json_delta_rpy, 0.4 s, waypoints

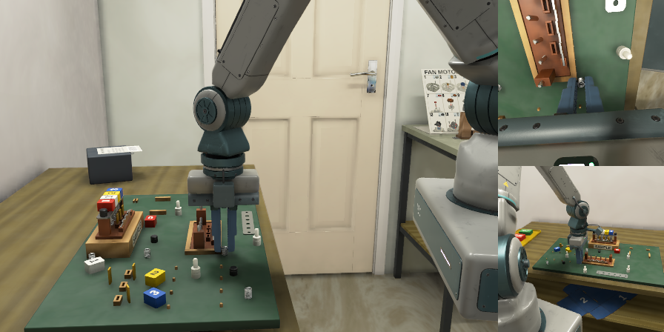R 500 59 35, 0 0 -100, -98 -21 0, 11. Base. Camera 347 778 354, 15 -96 -25, -99 -15 0

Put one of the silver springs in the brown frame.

{"arm": {"position": {"x": 0.2, "y": -0.9, "z": 4.7}, "rotation": {"roll": 0.0, "pitch": -0.2, "yaw": 0.0}, "grip": 0.08}, "base": {"forward": -0.2, "left": 0.0, "turn_left": 0.0}}
